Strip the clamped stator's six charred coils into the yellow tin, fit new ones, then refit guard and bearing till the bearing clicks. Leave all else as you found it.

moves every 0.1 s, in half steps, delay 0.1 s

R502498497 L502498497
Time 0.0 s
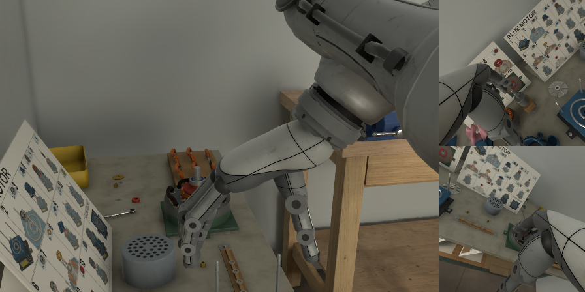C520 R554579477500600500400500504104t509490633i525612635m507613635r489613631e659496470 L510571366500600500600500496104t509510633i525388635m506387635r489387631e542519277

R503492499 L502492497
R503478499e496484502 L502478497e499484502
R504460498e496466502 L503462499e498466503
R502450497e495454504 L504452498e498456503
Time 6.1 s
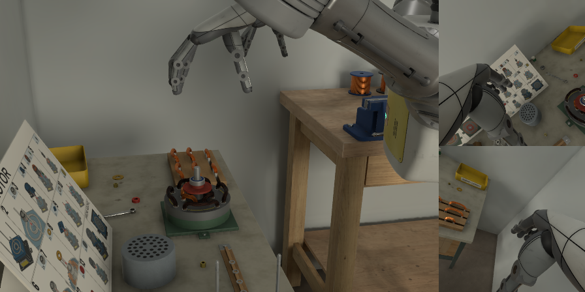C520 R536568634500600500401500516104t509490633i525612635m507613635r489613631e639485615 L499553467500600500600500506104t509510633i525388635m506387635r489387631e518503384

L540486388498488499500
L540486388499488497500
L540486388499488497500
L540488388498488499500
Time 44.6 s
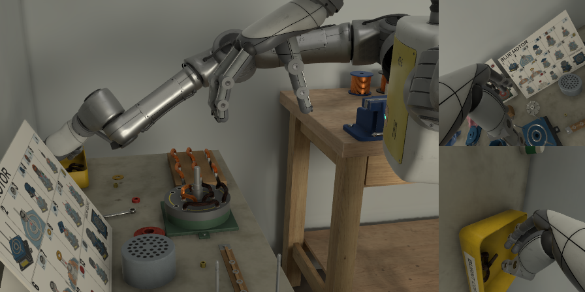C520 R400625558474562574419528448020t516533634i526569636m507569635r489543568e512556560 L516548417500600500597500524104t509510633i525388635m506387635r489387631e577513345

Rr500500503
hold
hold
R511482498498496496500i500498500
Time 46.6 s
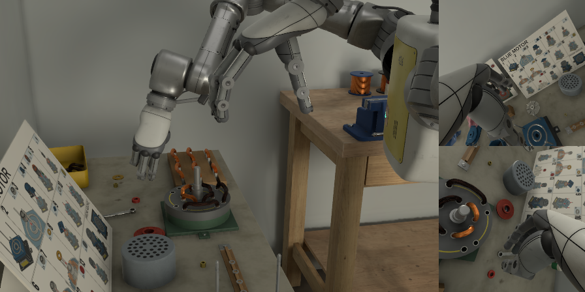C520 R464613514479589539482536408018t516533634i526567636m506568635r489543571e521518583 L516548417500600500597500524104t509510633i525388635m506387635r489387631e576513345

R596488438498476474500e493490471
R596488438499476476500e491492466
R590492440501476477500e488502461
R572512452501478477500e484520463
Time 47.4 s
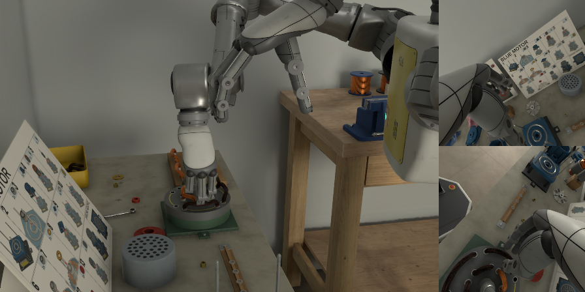C520 R492618494493593535518536408018t516533634i526567636m506568635r489543571e517521572 L515548417500600500597500524104t509510633i525388635m506387635r489387631e576513345

R504528501t500501500i500497500m500498500
R503514502t501504500i500493499m500495500
R503506502t501505500
Ri500494500m500495500
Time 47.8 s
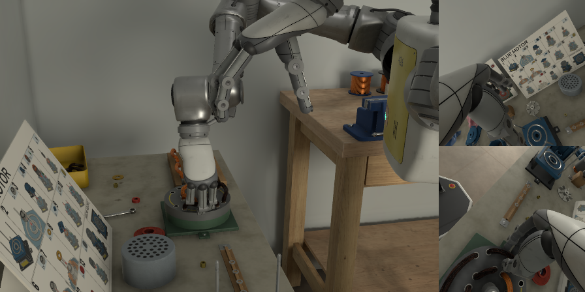C520 R493623494493593535518536408012t516536634i526562635m506565635r489543571e516525571 L516548417500600500597500524104t509510633i525388635m506387635r489387631e576513345

Rt501504500i500496500m500495500
Rt501504500i500495500m500495500
Rt500499500i499500500m500495500
Rt500504499i499498499m500499499
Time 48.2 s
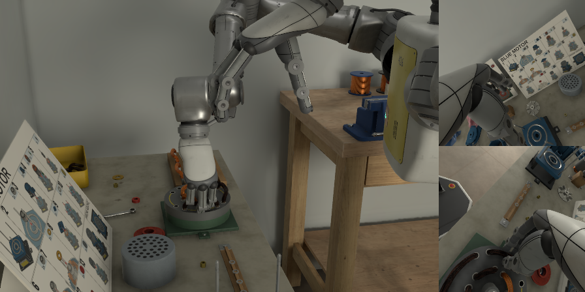C520 R493623494493593535518536408005t516538635i526559636m506560636r489543571e516525571 L516548417500600500597500524104t509510633i525388635m506387635r489387631e576513345

R502498501t501509497i499496498m500498498r500500498
R502486501t502515495i499494498m500496497r500500497
R502472501t501514495m500495497r500500497
R503464502t501513496i498493497m500494497r500500497
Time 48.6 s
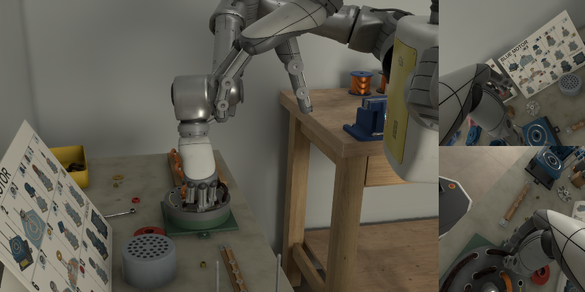C520 R492622494493593535518536408004t517539634i526559636m507560635r489543569e516525572 L515548417500600500597500524104t509510633i525388635m506387635r489387631e576513345

R503462502t501512496r500500497
R502464501t501512496r500500497e506476499
R502472501t501512496r500500497e504482498
R502482501t501513496r500501497
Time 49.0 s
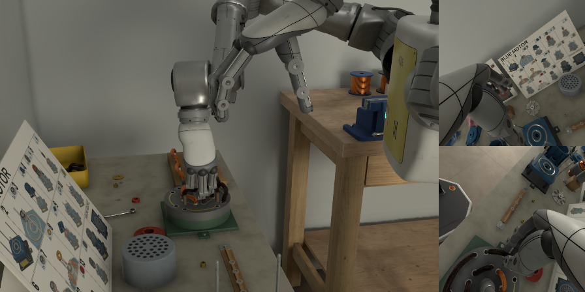C520 R493615494493593535518536408003t517539634i526558635m507559635r489543565e517520573 L516548417500600500597500524104t509510633i525388635m506387635r489387631e576513345

Rt501513496i499493498r500501497
Rt501513496
Rt501512496r500501498
Rt501513496
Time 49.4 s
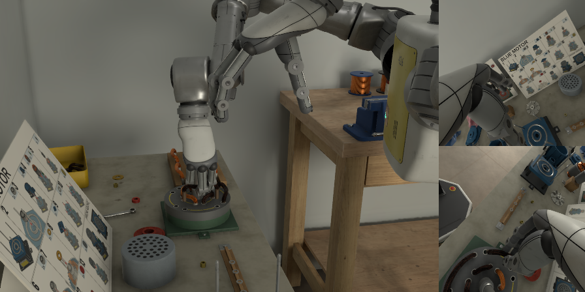C520 R493613494493593535518536408003t517539634i526558636m507560635r489544562e518519573 L516548417500600500597500524104t509510633i525388635m506387635r489387631e576513345

Rt501513496r500501499
Rt501513496r499502499
R499500502t501513496
Rt501513496
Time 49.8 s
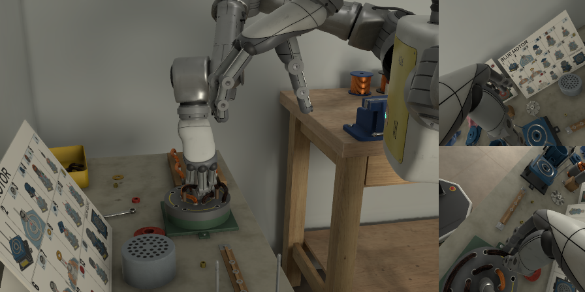C520 R493613494493593535518536408003t517539634i526558636m507560635r489546560e518519573 L516548417500600500597500524104t509510633i525388635m506387635r489387631e576513345

R502498501t501513496
Rt501513496
Rt501513496
R503486502501500503500t501513496
R503462502501500506500t501513496
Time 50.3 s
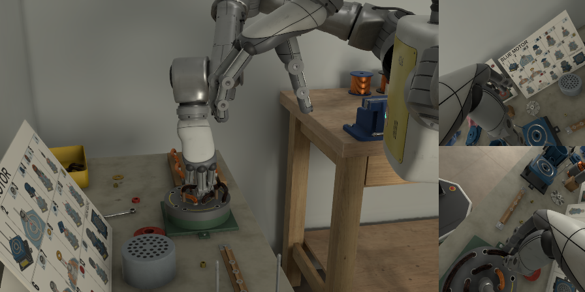C520 R492613494493593535518536408003t517539634i526558636m507560635r488547560e517519573 L516548417500600500597500524104t509510633i525388635m506387635r489387631e576513345

R498434506501500510500t501513496
R490414512502498516500t501513496e524442511
R469424530504498519500t501513496e523448515
R440460551506498520500e515478524
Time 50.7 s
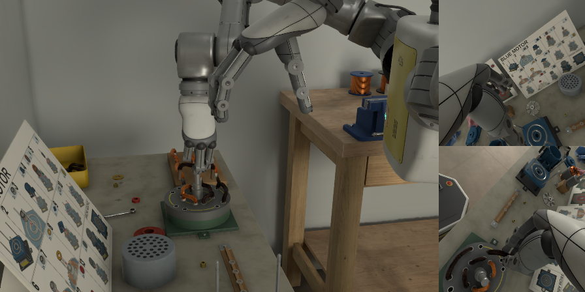C520 R490599496484592536515538409003t517539634i526558636m507560635r488547560e521511575 L516548417500600500597500524104t509510633i525388635m506387635r489387631e576513345

R419492569504498519500e508504532
R413506574504498519500
R413508574503498521500
R415512571503498521500
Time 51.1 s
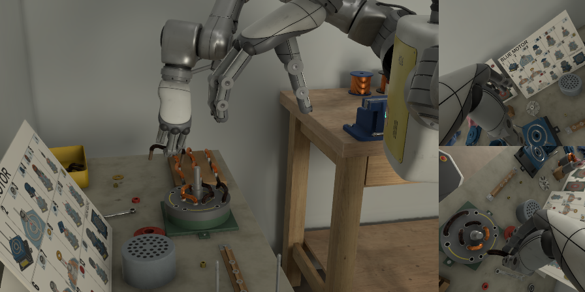C520 R473597510472588539511543410003t517539634i526558636m507560635r488547560e524509581 L515548417500600500597500524104t509510633i525388635m506387635r489387631e576513345

R417518572503498521500e499526523
R415520571503498521500e498526518
R415520571503496521500
R415520571503496521500
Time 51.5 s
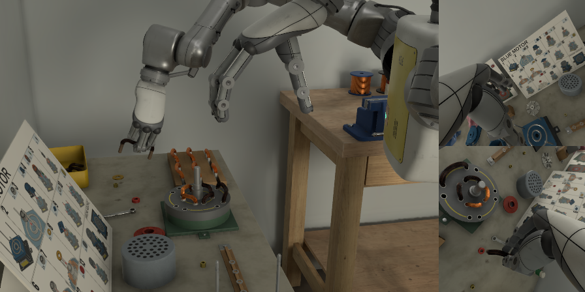C520 R454601525459582540506546411003t517539634i526558636m507560635r488547560e524514587 L516548417500600500597500524104t509510633i525388635m506387635r489387631e576513345

R415520571503498521500
R415520571502498523500e494540513
R415520571502498523500e493538507
R415520571502498523500e492542504
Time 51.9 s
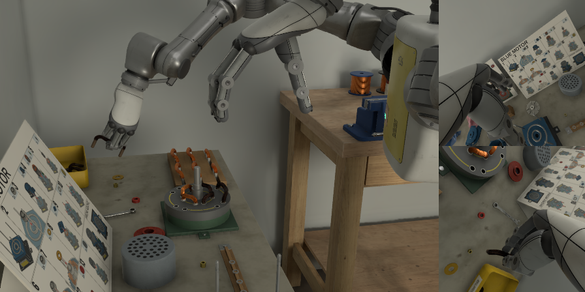C520 R435605540448575541501548412003t517539634i526558636m507560635r488547560e524521591 L516548417500600500597500524104t509510633i525388635m506387635r489387631e576513345

R415522571502498523500e490548501
R414522573502496523500
R415520571502496523500
R415520571502498523500
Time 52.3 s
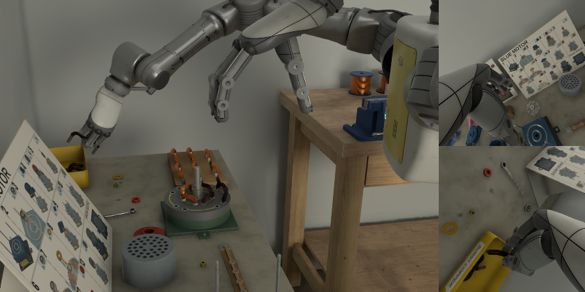C520 R417609555437566540495549413003t517539634i526558636m507560635r488547560e522530592 L516548417500600500597500524104t509510633i525388635m506387635r489387631e577513345

R417524568502498523500
R422532564500498522500
R442542548501498517500
R471550526501498513500
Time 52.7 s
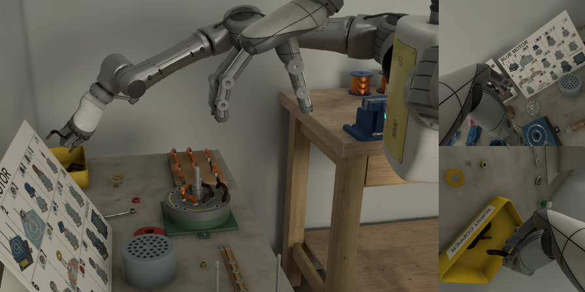C520 R399615569428556540489548413003t517539634i526558636m507559635r488547560e519544588 L516548417500600500597500524104t509510633i525388635m506387635r489387631e577513345

R492550509e493546474
R501542503
R504528498t501507498i499497499m499497499
R507516500t500499500i500499500m500499500
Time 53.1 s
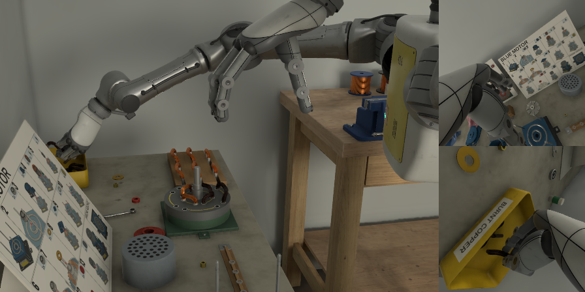C520 R396625571425553540488548413003t517539634i526558636m507560635r488547560e517554583 L516548417500600500597500524104t509510633i525388635m506387635r489387631e577513345

R504504501i500501500m500501500
hold
Rt500500499i500502500m500501500
Rt500499500m500501500
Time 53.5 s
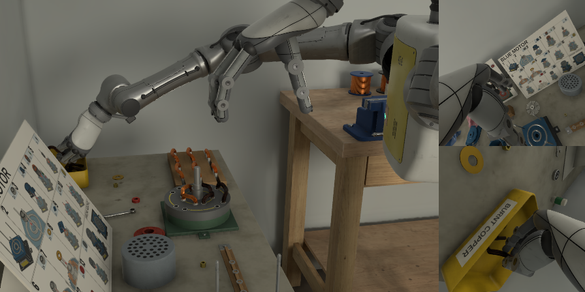C520 R396626571425553540488548413007t516537635i526560636m507561635r488547560e517556583 L516548417500600500597500524104t509510633i525388635m506387635r489387631e577513345

Rt499495500i500505500m500505500
Rt499494500i500509500m500507500r500498505
Rt499496500i499507500r500499505
Rt500499500r501499506
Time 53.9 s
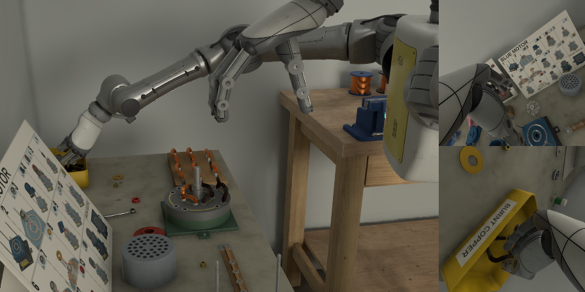C520 R396626571425553540488548413018t516533634i526566636m507567635r488546563e517556583 L516548417500600500597500524104t509510633i525388635m506387635r489387631e577513345

Rr501499506
R507496500
Rr500498504
R507496500r500499502
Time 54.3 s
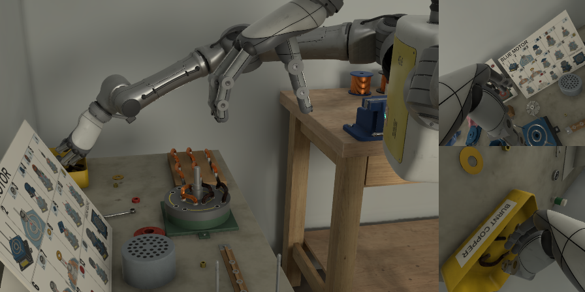C520 R397626571425553540488548413020t516532634i525568636m507568635r489544570e517556583 L516548417500600500597500524104t509510633i525388635m506387635r489387631e577513345

hold
hold
R510478499499494497500t500501500i500499500m500499500
R520462494500488493500
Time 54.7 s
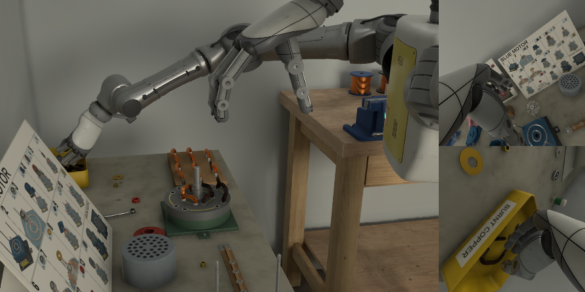C520 R397626571425553540489548413020t516532634i525568636m507568635r489543571e518555583 L516548417500600500597500524104t509510633i525388635m506387635r489387631e577513345

R551460481500478488500
R579474468501470484500e524456559
R580482469501472484500e520460546
R565488474502478487500e515478532
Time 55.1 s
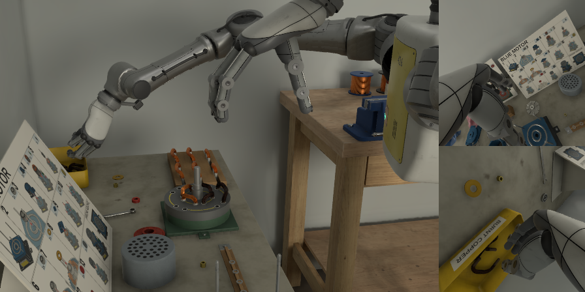C520 R407619565424559527507549413018t516533634i525567636m507567635r489543571e521547592 L516548417500600500597500524104t509510633i525388635m506387635r489387631e577513345

R554494476502480487500e513488520
R553496477502482487500
R553492477503482488500
R553492477502482489500
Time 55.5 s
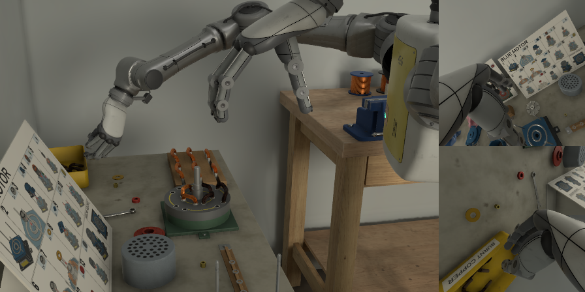C520 R419618560426565518523549416018t516533634i525567636m507567635r489543571e525542599 L515548417500600500597500524104t509510633i525388635m506387635r489387631e577513345

R553492477502482489500
R552494479503482488500
R550494478503480488500e504490505
R551494476505480489500e505484503
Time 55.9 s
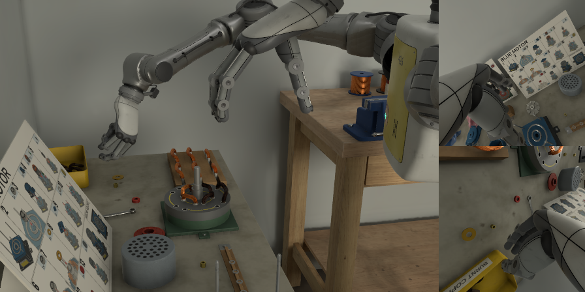C520 R429617554429570510538549421018t516533634i525567636m507567635r489543571e527539603 L516548417500600500597500524104t509510633i525388635m506387635r489387631e577513345

R553494477505482489500
R553494477505482489500
R550492478504482491500
R550492478504482491500
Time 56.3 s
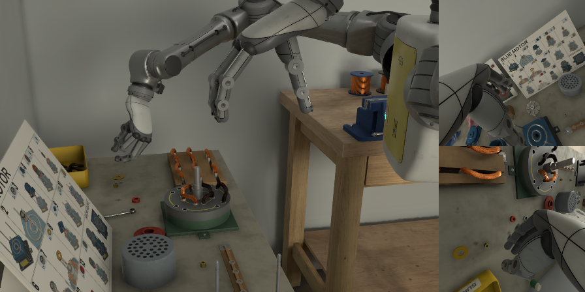C520 R439616549434575503551549429018t516533634i525567636m507567635r489543571e529536604 L516548417500600500597500524104t509510633i525388635m506387635r489387631e577513345

R551494476507482490500
R551494476507482490500e499486494
R551494476507482490500e499486494
R550492478507482490500e497488493
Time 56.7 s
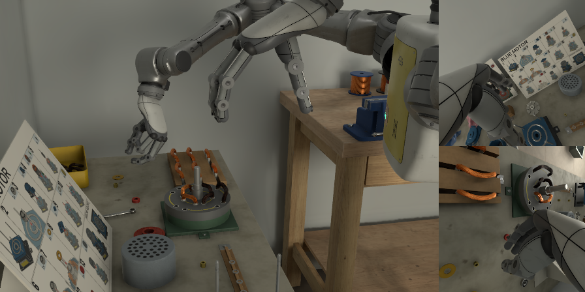C520 R450615543438579498563548439018t516533634i525567636m507567635r489543571e530533605 L516548417500600500597500524104t509510633i525388635m506387635r489387631e577513345

R550492478505482492500e497488493
R550494478505482492500
R551492476507482493500
R551494476508482491500
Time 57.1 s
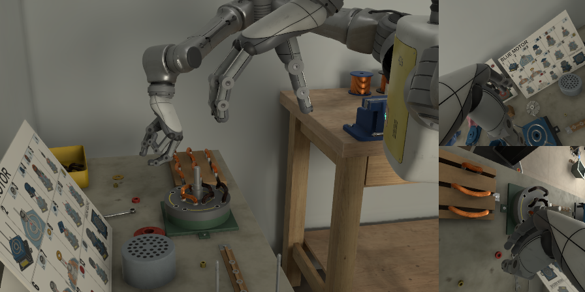C520 R460614538443582494573546450018t516533634i525567636m507567635r489543571e530530605 L516548417500600500597500524104t509510633i525388635m506387635r489387631e577513345

R550494475508482491500
R550494475508482491500e493490486
R549492477507482493500e492484483
R551494476507482493500
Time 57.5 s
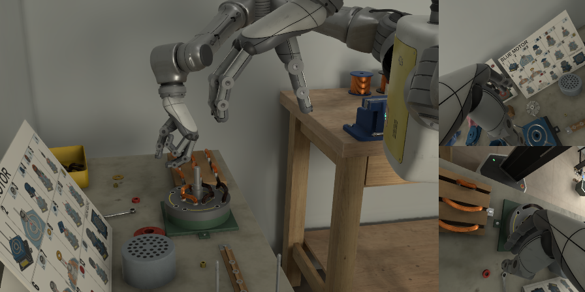C520 R471613532449586492581545463018t516533634i525567636m507567635r489543571e529528603 L516548417500600500597500524104t509510633i525388635m506387635r489387631e577513345

R551494476509480494500
R551494476509480494500
R550494478509482494500
R550494475509484494500e489486476
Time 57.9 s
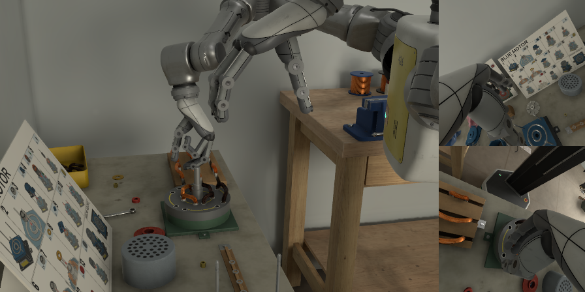C520 R481612527454588490587543477018t516533634i525567636m507567635r489543571e528524600 L516548417500600500597500524104t509510633i525388635m506387635r489387631e576513345

R550494475509482494500e489484473
R551494476509482494500
R551494476509482494500
R551494476511482495500
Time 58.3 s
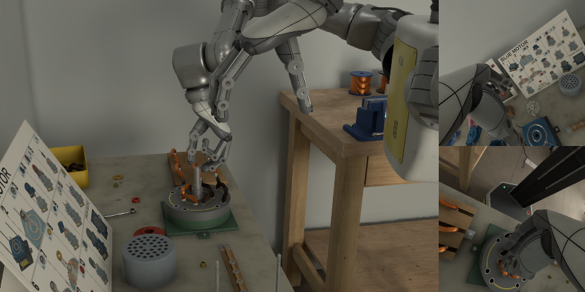C520 R491611521459591491591540492018t516533634i525567636m507567635r489543571e526521596 L516548417500600500597500524104t509510633i525388635m506387635r489387631e576513345

R551494476509482497500
R550498475509482497500e487488465
R547512476512478496500e481496456
R542530480512478496500e477510451
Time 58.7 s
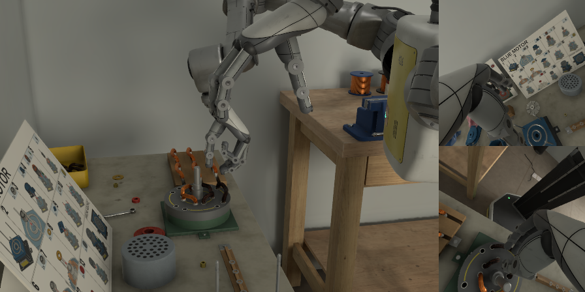C520 R502611516462592492592538507018t516533634i525567636m507567635r489543571e524519590 L516548417500600500597500524104t509510633i525388635m506387635r489387631e576513345

R528544487507486497500
R512548496
R505540503500498500500
R502528504t500502500i500497500m500498500
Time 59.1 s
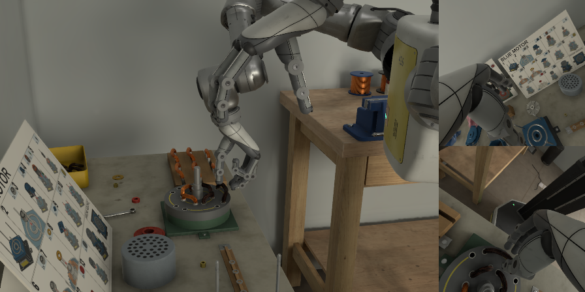C520 R506620513465593493592536517018t516533634i525567636m507567635r489543571e520523583 L515548417500600500597500524104t509510633i525388635m506387635r489387631e576513345

R503514502500500500500t501505500i500494500m500495500
R503506499t501505500i500493500m500495500
R502500501t501505500i500493500m500494500
Rt501505500i500493499m500494500
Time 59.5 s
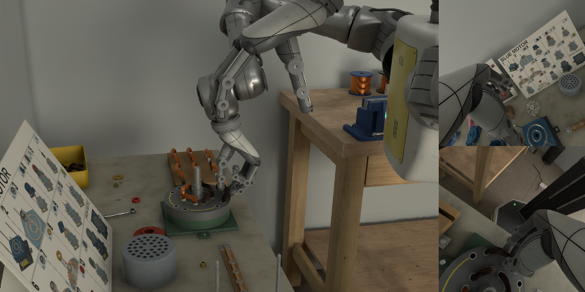C520 R506624513465593493592536517008t516538634i526561636m507563636r489543571e519526582 L516548417500600500597500524104t509510633i525388635m506387635r489387631e576513345

Rt500499500i500498499m500494500
Rt500503499i499497499m500499499
Rt501509497i499495498m499499498r500500499
R502496501t502515495i499493498m499497497r500500497
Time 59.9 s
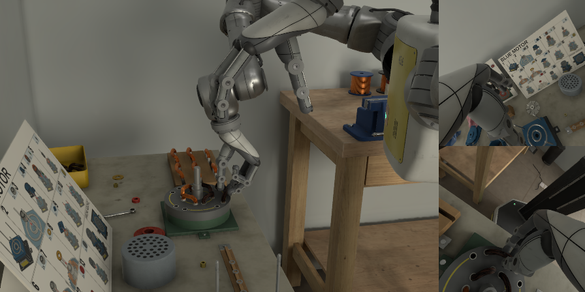C520 R506623514465593493592536517006t516537635i526559636m507559636r489543571e519526583 L516548417500600500597500524104t509510633i525388635m506387635r489387631e576513345

R502486501t502516495i498492497m499495497
R502472501t501515496r500500497
R503464502t501514496m500495498r500500497
R503464502t501514495r500500497e507472500
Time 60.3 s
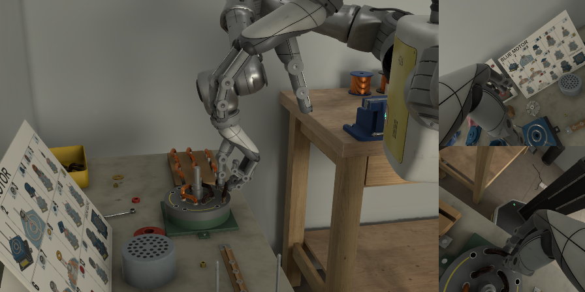C520 R506620513465593493592536517003t517539635i526558636m506559635r489544568e519524583 L515548417500600500597500524104t509510633i525388635m506387635r489387631e576513345

R503466502t501514495r500500497e506478499
R503472499t501514495r500501497e504484501
R502484501t501514496r500501497
Rt501514495r500501497
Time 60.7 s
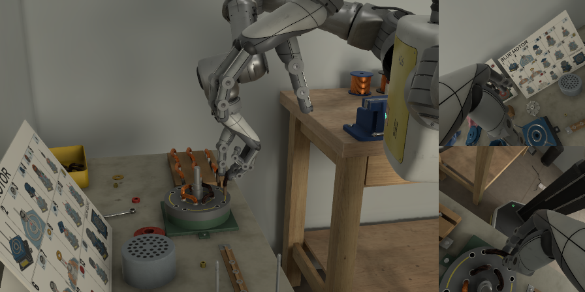C520 R506614513465593493592536517003t517539634i526558636m507559635r489544564e521519584 L516548417500600500597500524104t509510633i525388635m506387635r489387631e576513345

Rt501514495
Rt501514495r500501498
Rt501514495
Rt501514495r499502499
R502498501t501514495
Rt501514496
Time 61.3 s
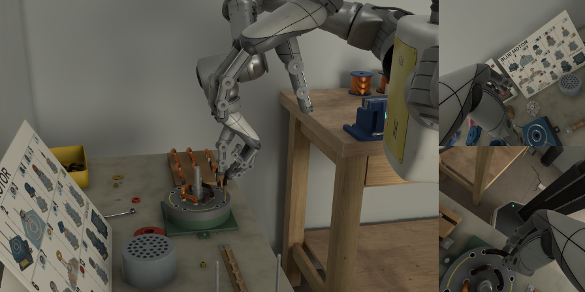C520 R506614514465593493592536517003t517539634i526558636m507559635r489546560e521519584 L516548417500600500597500524104t509510633i525388635m506387635r489387631e576513345

R501498503t500514496
Rt500514495
Rt500514495
Rt500514495
